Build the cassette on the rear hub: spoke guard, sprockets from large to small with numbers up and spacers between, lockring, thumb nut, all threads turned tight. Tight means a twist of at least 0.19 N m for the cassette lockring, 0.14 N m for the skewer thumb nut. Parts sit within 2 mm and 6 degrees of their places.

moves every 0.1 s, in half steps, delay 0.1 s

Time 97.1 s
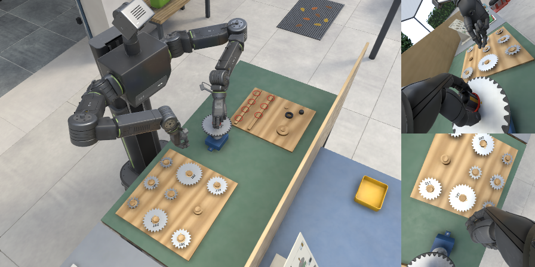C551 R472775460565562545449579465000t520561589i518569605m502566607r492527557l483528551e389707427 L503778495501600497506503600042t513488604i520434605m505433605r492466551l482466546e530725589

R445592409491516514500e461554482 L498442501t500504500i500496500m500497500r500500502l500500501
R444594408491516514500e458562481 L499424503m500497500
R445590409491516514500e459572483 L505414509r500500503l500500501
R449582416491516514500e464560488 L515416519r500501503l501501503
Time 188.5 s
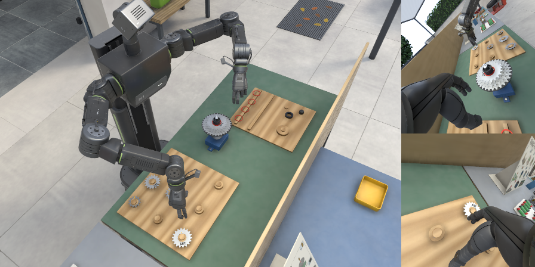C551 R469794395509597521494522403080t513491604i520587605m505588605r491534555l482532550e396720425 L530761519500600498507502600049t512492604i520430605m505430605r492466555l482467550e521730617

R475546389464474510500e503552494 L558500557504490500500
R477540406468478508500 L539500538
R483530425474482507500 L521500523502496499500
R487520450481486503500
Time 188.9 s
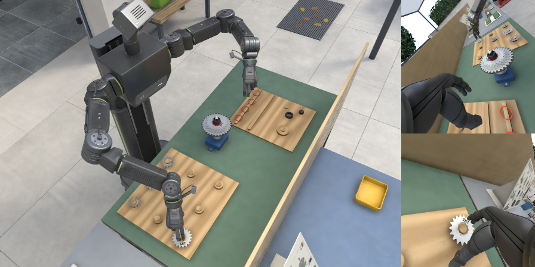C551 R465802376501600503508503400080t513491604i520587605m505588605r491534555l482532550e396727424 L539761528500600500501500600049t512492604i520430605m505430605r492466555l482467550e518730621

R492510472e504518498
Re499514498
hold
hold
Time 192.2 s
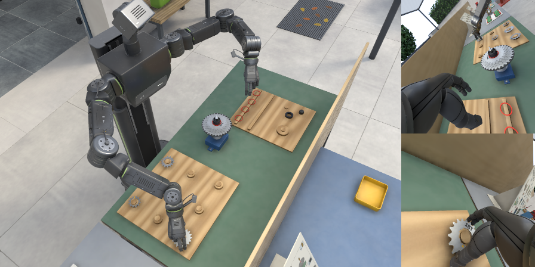C551 R467808373500600497511497401073t513496605i520581605m505582605r491534553l482533548e400732424 L540761529500600500501500600049t512492604i520430605m505430605r492466555l482467550e518730621

Rr500501498l500501499
R498496501l500500499
R498486501
R498474501
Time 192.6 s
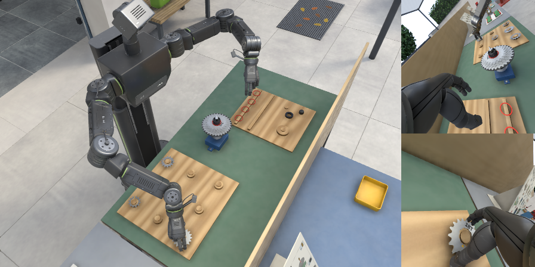C551 R467808373500600497511497401073t513496605i520581605m505582605r491535551l482534547e400732424 L540761529500600500501500600049t512492604i520430605m505430605r492466555l482467550e518730621

R498464501
R498462501
R496472502
hold
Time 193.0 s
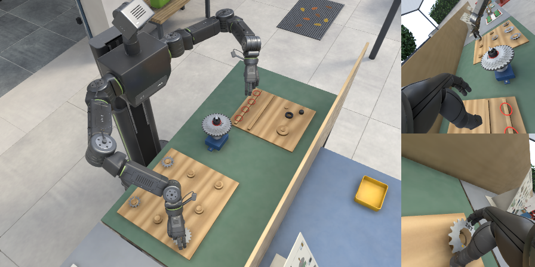C551 R467803373500600497511497401073t513496605i520581605m505582605r491535551l482533546e398730424 L540761529500600500501500600049t512492604i520430605m505430605r492466555l482467550e518730621

R498492501
hold
hold
hold
R502492517500496500500
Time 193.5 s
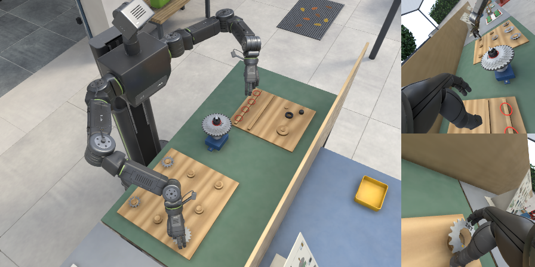C551 R467802373500600497511497401073t513496605i520581605m505582605r491535551l482533546e398729424 L540761529500600500501500600049t512492604i520430605m505430605r492466555l482467550e518730621

R507486535500492500500
R516474560500486500500
R524466583499482503500
R532456606499476503500
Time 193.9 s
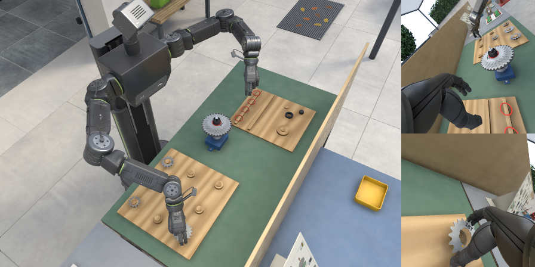C551 R468800379500600497516497401073t513496605i520581605m505582605r491535551l482533546e396727424 L540761529500600500501500600049t512492604i520430605m505430605r492466555l482467550e518730621

R536452622499472503500
R538446630499470503500
R538444634501468502500e509456509
R539444636501468502500
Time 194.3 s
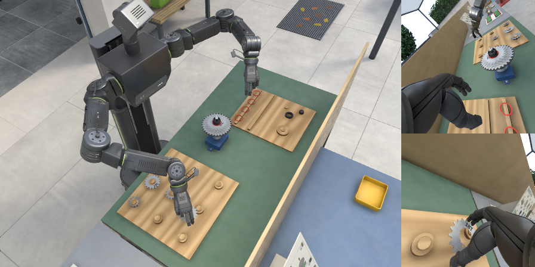C551 R475791400499600496532496405073t513496605i520581605m505582605r491535551l482533546e396721424 L540761529500600500501500600049t512492604i520430605m505430605r492466555l482467550e518730621

R539444636501468502500
R539446636501468502500
R540446635501468502500
R540446635499468503500e546458523
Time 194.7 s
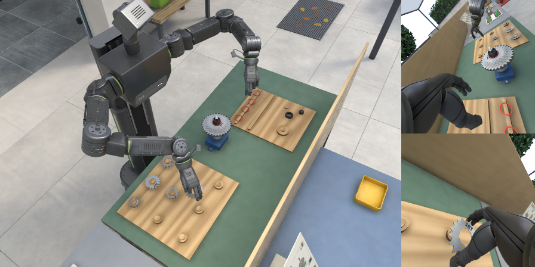C551 R481784418499600496546496411073t513496605i520581605m505582605r491535551l482533546e400715427 L540761529500600500501500600049t512492604i520430605m505430605r492466555l482467550e518730621

R539444636499468503500e554442533
R539444636500468504500e557436540
R539444636500468504500e560438545
R539446636502468504500e561432556
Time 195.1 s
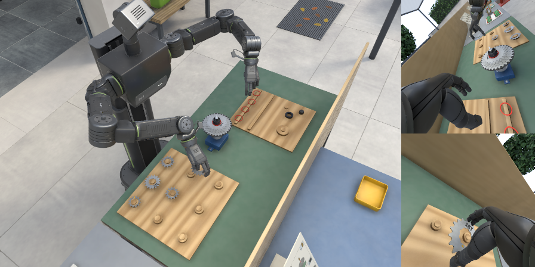C551 R488775439499600495561496421073t513496605i520581605m505582605r491535551l482533546e409706432 L540761529500600500501500600049t512492604i520430605m505430605r492466555l482467550e518730621

R538446634501468502500e561436558
R538446634501468502500e559446559
R538448634499468503500e559454559
R536458631501472502500e559450573 L496498500
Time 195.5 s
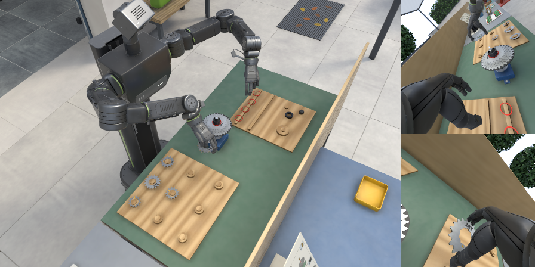C551 R494767461498600494574497432073t513496605i520581605m505582605r491535551l482533546e418696441 L540761529500600500501500600049t512492604i520430605m505430605r492466555l482467550e518730621

R535468624501476502500e560456574
R533484616e562472573
R532496610
R529508600
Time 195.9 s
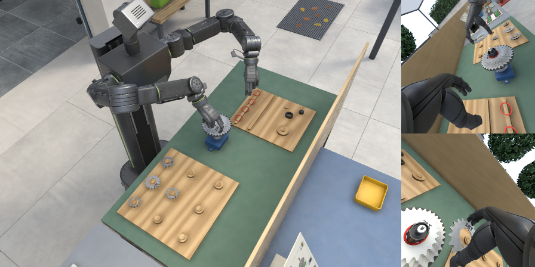C551 R500762480498600494581498442073t513496605i520581605m505582605r491535551l482533546e428691453 L540761529500600500501500600049t512492604i520430605m505430605r492466555l482467550e518730621

R524516587i499497501
R515526562
R506536537
R500540518
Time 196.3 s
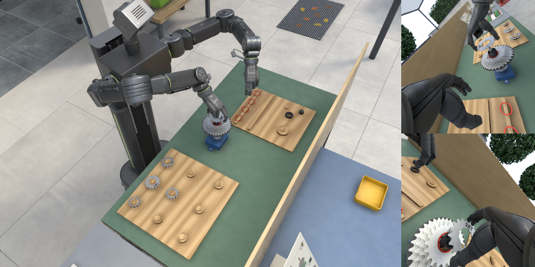C551 R504765493497600494582499442073t513496605i520581605m505582605r491535551l482533546e436692461 L540761529500600500501500600049t512492604i520430605m505430605r492466555l482467550e518731621

R499540507
R496528502
hold
hold
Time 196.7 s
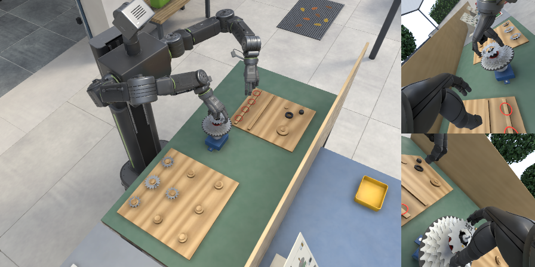C551 R505771495498600494582499442073t513496605i520581605m505582605r491535551l482533546e438695461 L540761529500600500501500600049t512492604i520430605m505430605r492466555l482467550e518731621

hold
R497500499
hold
hold
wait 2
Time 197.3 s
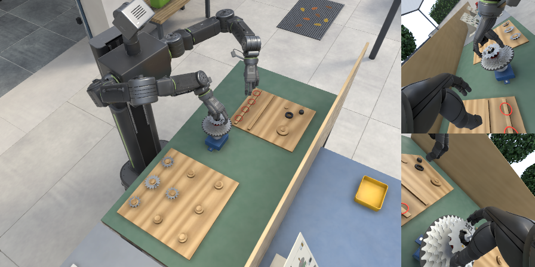C551 R505772495498600494582498442073t513496605i520581605m505582605r491535551l482533546e438695461 L540761529500600500501500600049t512492604i520430605m505430605r492466555l482467550e518731621

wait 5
R493500499503500496500
R490500498505500493500
R490502498
R492502498
R495504498
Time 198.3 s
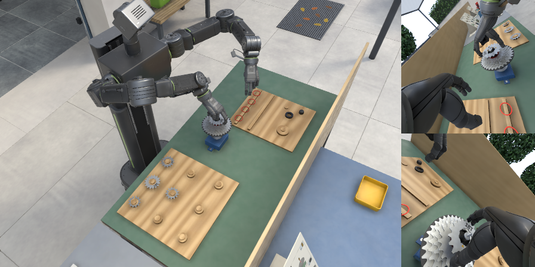C551 R504772495501600496582497442073t513496605i520581605m505582605r491535551l482533546e437695459 L540761529500600500501500600049t512492604i520430605m505430605r492466555l482467550e518731621

R497504499502500499500
hold
R496502500
hold
